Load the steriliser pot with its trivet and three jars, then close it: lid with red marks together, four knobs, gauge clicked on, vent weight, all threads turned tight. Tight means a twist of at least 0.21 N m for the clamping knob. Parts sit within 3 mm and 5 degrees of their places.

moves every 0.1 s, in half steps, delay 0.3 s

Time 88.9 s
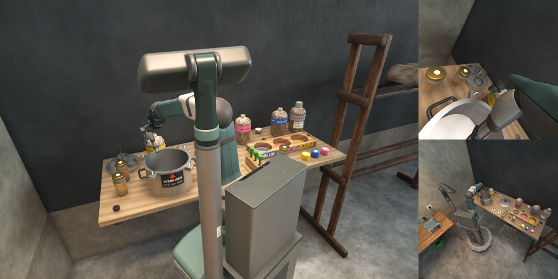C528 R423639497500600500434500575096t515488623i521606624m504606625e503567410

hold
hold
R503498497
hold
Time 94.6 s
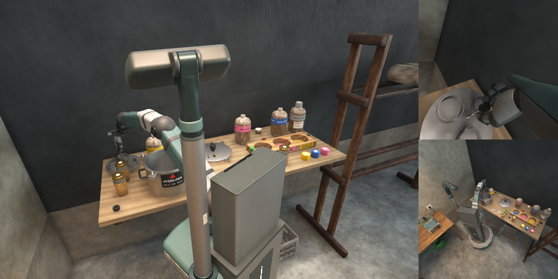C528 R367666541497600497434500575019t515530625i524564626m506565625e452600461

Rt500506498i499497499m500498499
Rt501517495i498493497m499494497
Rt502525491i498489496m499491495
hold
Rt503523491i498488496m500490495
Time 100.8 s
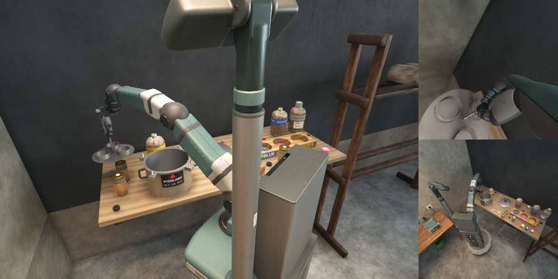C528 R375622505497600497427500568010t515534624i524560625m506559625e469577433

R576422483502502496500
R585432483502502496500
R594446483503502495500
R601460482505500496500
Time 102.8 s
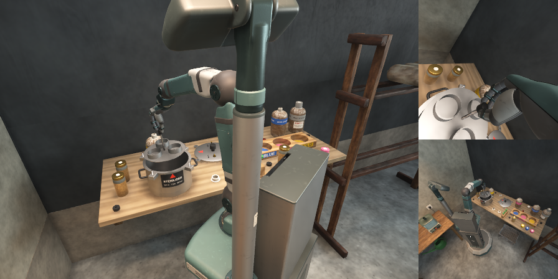C528 R440616493506600506431500573010t515534624i524560625m506558625e512547402

R502500505494502495500
R504508509490502493500
R503516511488502492500
R502526510492502494500
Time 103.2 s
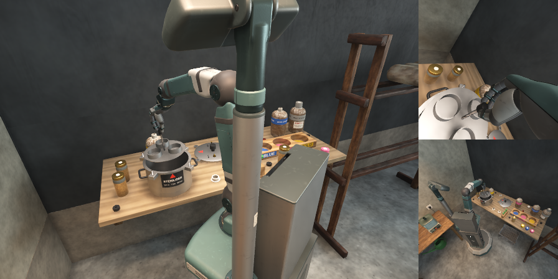C528 R440616493507600505431501573010t515534624i524560625m506558625e512547403

R499534506
R498536504
R494534504500498500500
R493534505
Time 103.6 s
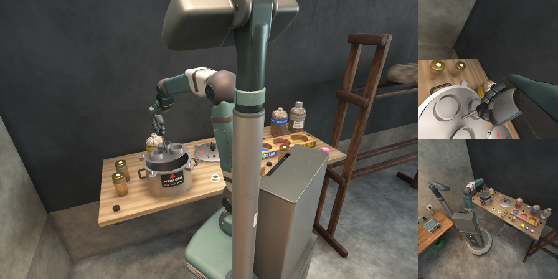C528 R441620495512599498433510573010t515534624i524560625m506558625e509548408

R493534505
R496532503
R500532500
R504536493504498502500
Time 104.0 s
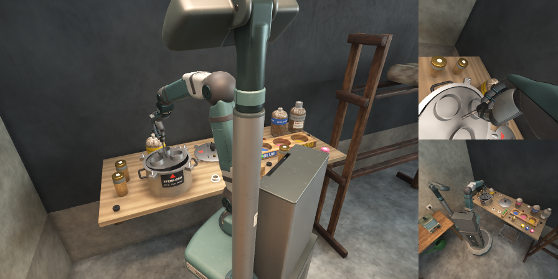C528 R440628496512599497432510573010t516534624i524560625m506558625e506549410

R508546488507496504500t503525490i497484493m500492496
R510556485509496505500
R508562484511496505500
R506562488510494503500
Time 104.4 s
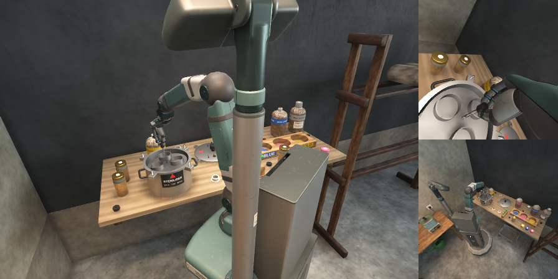C528 R439637496512599498432509573010t516534624i524560625m506558625e505550412

R505556489508496502500
R504542493
R502528496502500501500
R501522498
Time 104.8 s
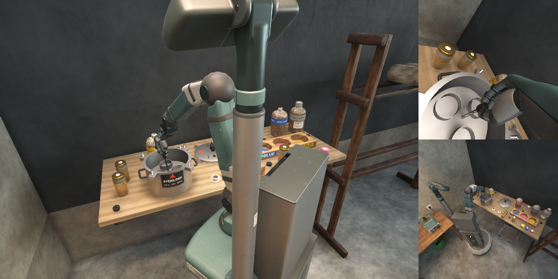C528 R441650493509599506429502571010t515534624i524560625m506558625e505550412

R502520501
R507516504501500498500
R512514504
R513512502
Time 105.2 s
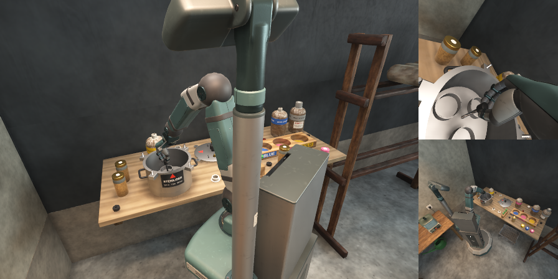C528 R441658492508599508429500570010t515534624i524560625m506558625e503551415

R508512502501500498500
R505508503
R504506502
hold
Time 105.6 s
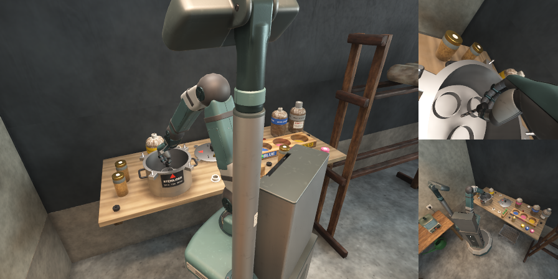C528 R443661493508599509429500570010t515534624i524560625m506558625e502552417

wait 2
R504504502
hold
R504504502
R504504502
hold
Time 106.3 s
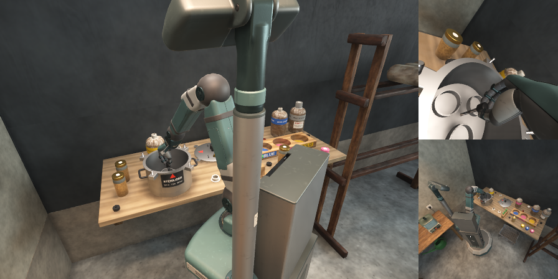C528 R444662493509599509429500570010t515534624i524560625m506558624e502552417

hold
R500500500500500500500
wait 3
Rt503523491i497485495m500493497
R502502501t501511497i498493498m500497499
R504504502t500499500i500501500m500501500
Rt500497500i500502500m500502500
R504504502t500496500i500504500m500504500
Rt500490500i500510500m500511500
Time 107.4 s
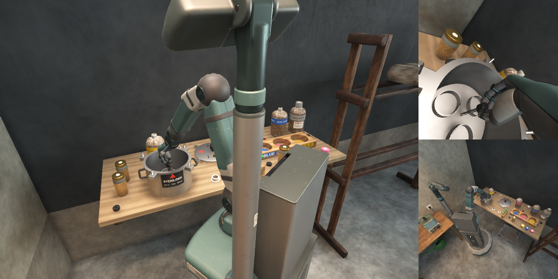C528 R444662493508599509429499570011t515533624i524560625m506559625e502552417

Ri500511500
Rt500495500i500505500m501507500
Rm501502500
hold
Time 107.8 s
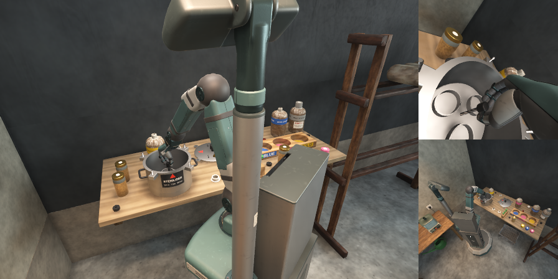C528 R444662494509599509429500570026t515526625i524568625m506566625e502552417

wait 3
R500498500
hold
R500498500
hold
hold
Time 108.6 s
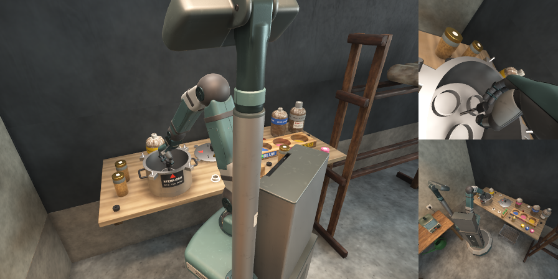C528 R444662494509599509429500570032t515523625i524571625m507570625e502552417

R498490499t500498500i499502500m500502500
R497478496t500486500i499514500m500514500
R494456495t500478500i500521500m500522500
R486436493499498502500m500518500
R465422489495500504500
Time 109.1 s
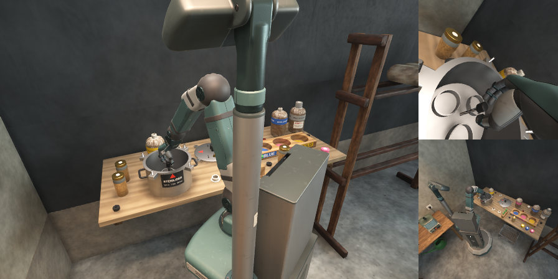C528 R444661494509599509429500570033t515523625i524571625m507571625e502552417

R444418487494502508500
R428424483492504512500
R417436482489506512500
R407452480486508513500
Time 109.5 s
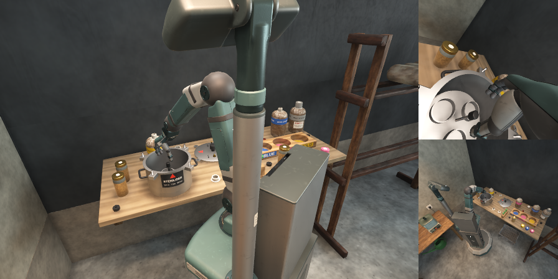C528 R440649492507599508429499570074t515502625i524591625m507592625e505550411

R399472478488508514500
R397496477488508514500
R397520477488508514500
R402540477488508514500
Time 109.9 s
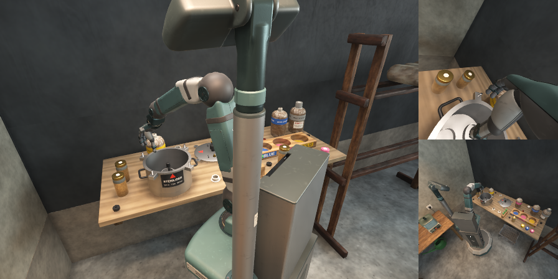C528 R423634488499600500432499573076t515501625i524592625m507592625e503550410

R411554477489506512500
R430562478491504509500
R450562484495502506500
R471548490
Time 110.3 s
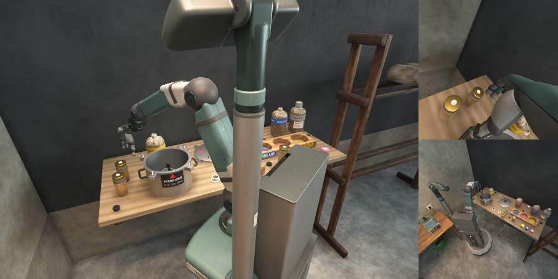C528 R401637483488599491436499577076t515501625i524592625m507592625e492555415

R488530494
R497514496
hold
hold
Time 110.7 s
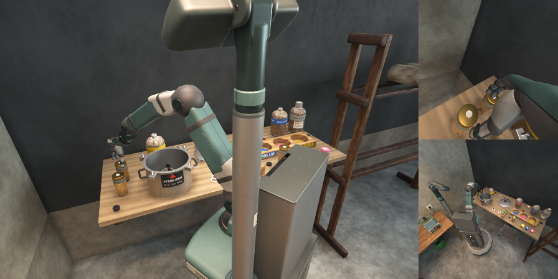C528 R389650480484598487438500578076t515501625i524592625m507592625e482560419

hold
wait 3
R499510497500500500500
R496522495
R494538495500498500500
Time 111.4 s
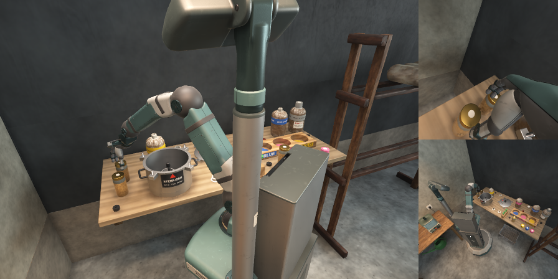C528 R389651479484598487438500578076t515501625i524592625m507592625e482561420

R492548494t500504500i500497500m500497500
R493550492t500505500
R492544494500498500500t500503500m500497500
R494534495t500506500i499496500m500496500
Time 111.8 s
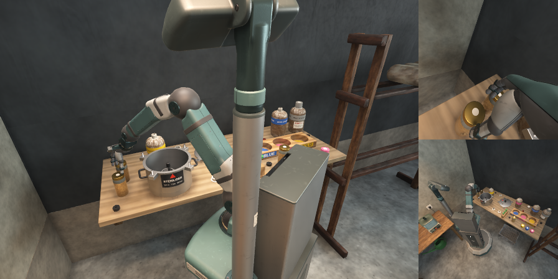C528 R388658478484598487437500578076t515501625i524592625m507592625e480562421

R497524496t500500499i500499500m500499500
R499512497t500499500
hold
Ri500501500
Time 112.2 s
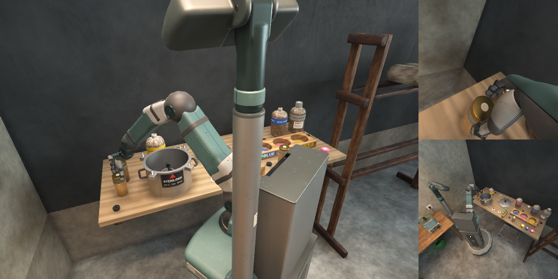C528 R386666477484598487436500577066t515507625i524588625m507588625e476565423

Rt500505500i500494500m500495500
Rt500505500i500494500
Ri500494500m500495500
Rt500504500i500495500m500495500
Rt500504500i500495500m500495500
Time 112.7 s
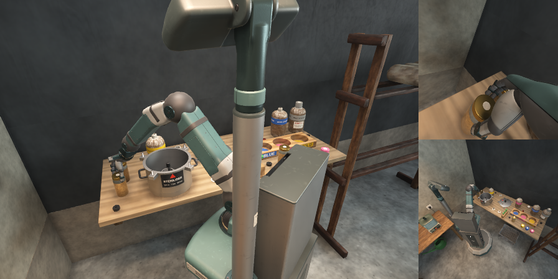C528 R386667477484598487436500577064t515507624i524585625m507586625e475566423

Rt500504500i500495500m500495500
Rt500504500i499500500m500495500
Rt500501500i500499500m499500500
Rt501508499i500496499m500497499
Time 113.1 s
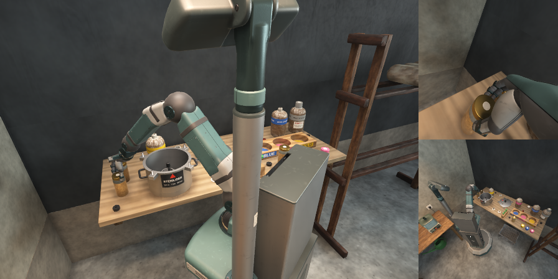C528 R386667477484598487436500577053t515512624i524579625m507580625e475566423

Rt501515498i500492499m500494498
Rt501520497i499490499m500491498
Rt501518497m500491498
Rt501520497i499488499m500489498
hold
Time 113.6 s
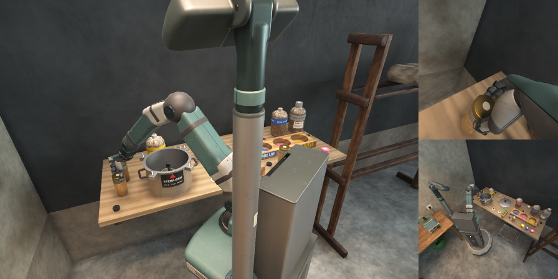C528 R386667477484598487436500577049t515514624i524578625m506578625e475566423

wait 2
R499490502
R500478500
R503454499
R507432499
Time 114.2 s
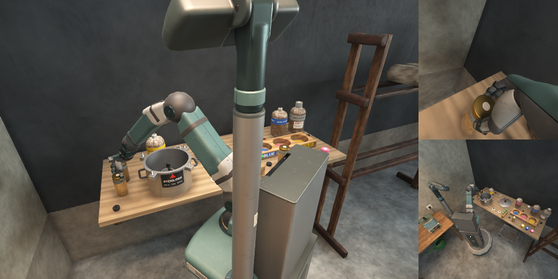C528 R386667477484598486436500577048t515514624i525577626m506577625e475566423

R517410502500502500500
R529400504500504500500
R541398503500506500500
R547402504500506500500
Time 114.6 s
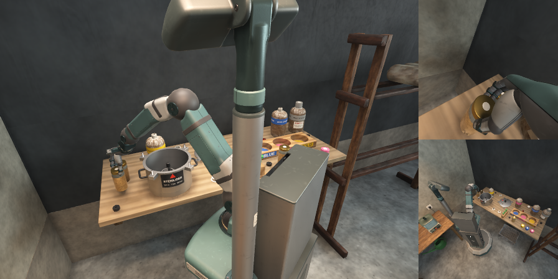C528 R387656477484598487436500577048t515514624i525577626m506577625e479563421

R554406505500506500500
R562410507500508500500
R571416511498510499500
R578424515499512497500
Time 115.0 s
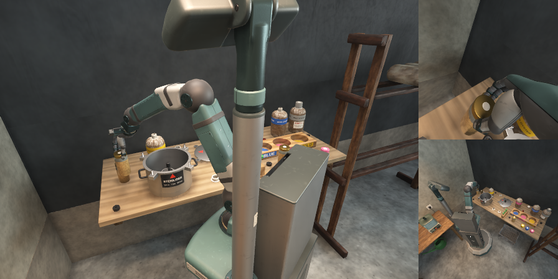C528 R396635478483598487440500580048t515514624i525577626m506577625e490555414

R586436517501514498500
R593446520500516500500
R598456523500518500500
R602466525501518498500
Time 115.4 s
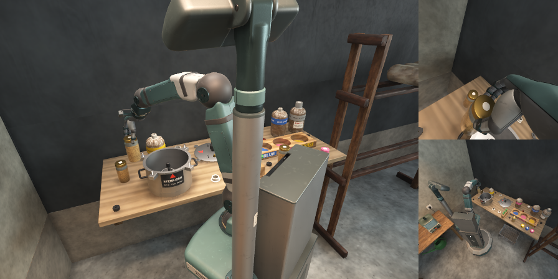C528 R412618480482598489446500584048t515514624i525577626m506577625e503549407

R604484529499520497500
R606504529499522497500
R602528529500522500500
R594548528500520500500
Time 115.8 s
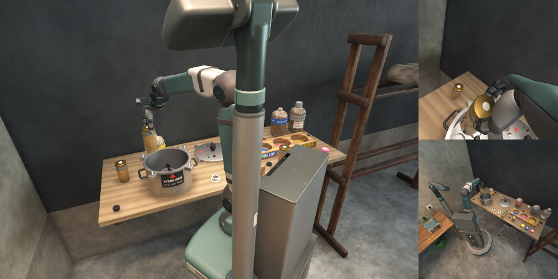C528 R432609484481598491458500591048t515514624i525577626m506577625e514546399

R573562524501516498500
R553570520501512498500
R530568511
R513558505
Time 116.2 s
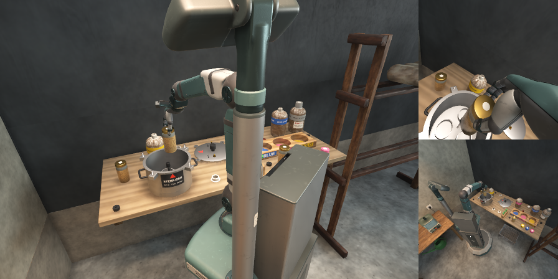C528 R452616490479598494473500596048t515514624i525577626m506577625e520546393

R505552503
R502552501
R502552501
R500550500
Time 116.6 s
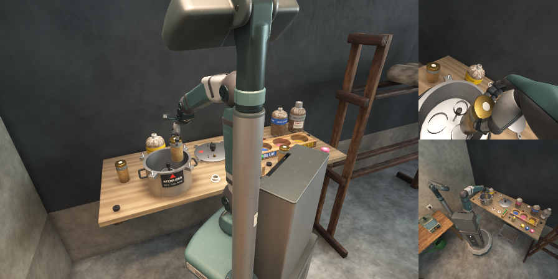C528 R457630491480598495476500597048t515514624i525577626m506577625e518546395

R501550498
R500550500
R502552501
R502548501
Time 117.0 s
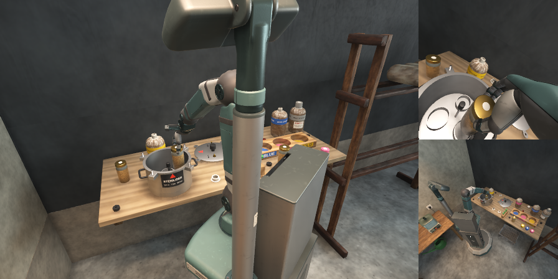C528 R457642492480598495476500597048t515514624i525577626m506577625e516546400

R501538498
R501526498
R500514500
hold
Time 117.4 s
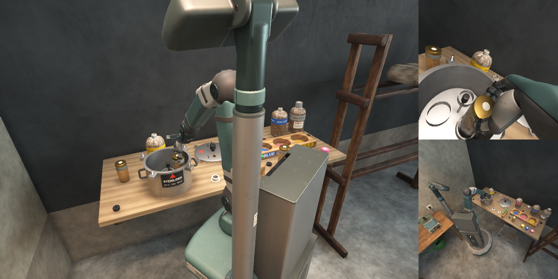C528 R458653492480598495476500597048t515514624i525577626m506577625e512548406

hold
hold
hold
hold
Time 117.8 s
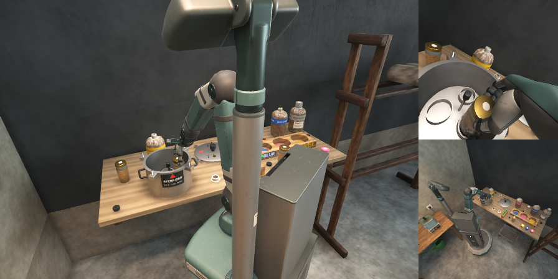C528 R458656492480598495476500597048t515514624i525577626m506577625e511548408

R500502500
R502506501
R502508501
R500508500
R501510498
R501510498
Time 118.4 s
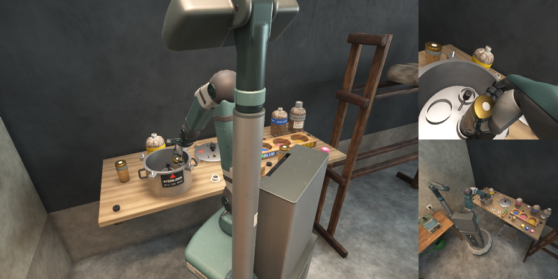C528 R458657492480598495476500597048t515514624i525577626m506577625e511548409

R500510500
R498508499
R498508499
R500508500
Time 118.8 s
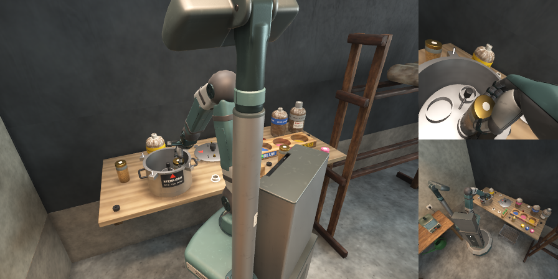C528 R458659492480598495476500597048t515514624i525577626m506577625e510549410

R500510500
R500510500
R501508498
R501506498
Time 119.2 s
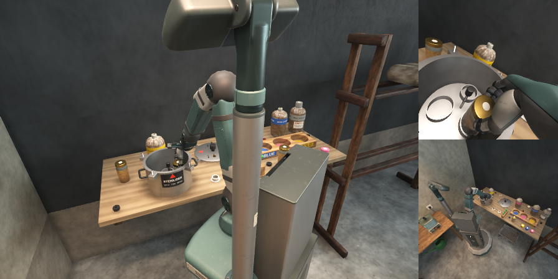C528 R457661492480598495476500597048t515514624i525577626m506577625e509549412

R500498500t502521497i497489498
hold
hold
hold
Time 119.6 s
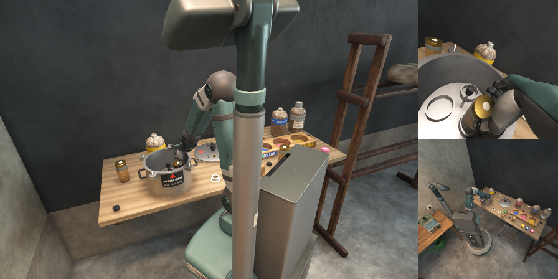C528 R457663492480598496476499597048t515514624i525577626m506577625e509549413

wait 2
R501500498t501511499i500494499m500495499
Rt500499500i500499500m500499500
Rt500498500i500502500m500502500
Rt500496500i499504500m500504500
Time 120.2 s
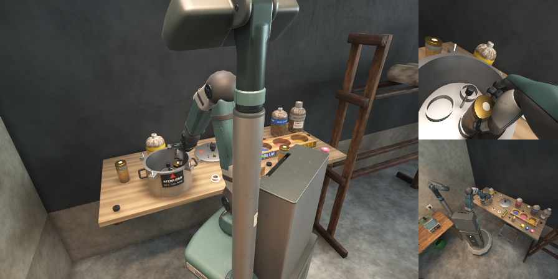C528 R457662492480598495476500597049t515514624i523577625m506577625e509549412

Rt500493500i500510500m500510500
Rm500508500
Rt500498500i501505500
Rm500501500
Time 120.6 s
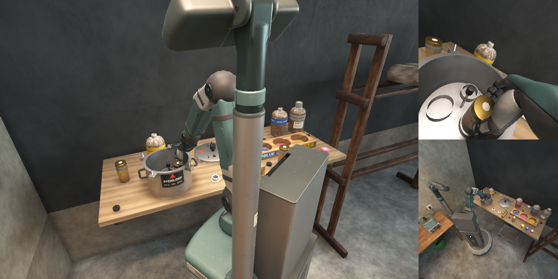C528 R458662491480598495476500597056t515510625i523580626m506580625e509549412

hold
hold
R500498500
hold
R500498500
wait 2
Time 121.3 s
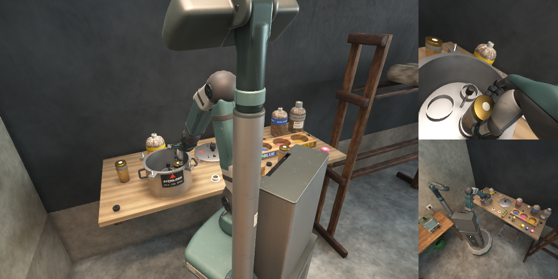C528 R458662491480598495476500597066t515506625i524587626m506587625e509549412

R500492500
R500482500
R500466500
R500452500
R500440500
